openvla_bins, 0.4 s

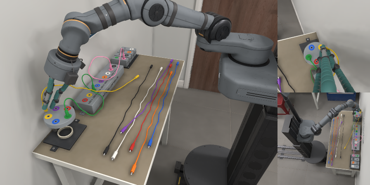R -320 42 720, -48 76 44, -85 -28 -44, 15. Base. Camera 632, -1 -80 -61

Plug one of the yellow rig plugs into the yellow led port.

128 131 131 128 128 128 12 128 128 128
